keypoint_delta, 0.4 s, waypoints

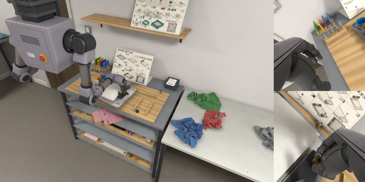R -94 935 1197, 0 100 0, 35 0 94, 11, tips 15 31 124, 21 59 125, 5 55 125, -12 43 56, -28 40 51. L -645 767 1389, -4 100 -8, -39 -9 -92, 57, tips 15 -11 124, 24 -82 125, 5 -83 126, -11 -40 66, -27 -38 60. Base. Camera 1019, 1 61 79, 100 -2 0

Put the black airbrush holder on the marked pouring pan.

R502509501502499509496499488t504532486i499483493m500484490r500499501l500500500 L500500500502500504498500496t500501500i500501500m500500500r500500500l500500500 B500500500
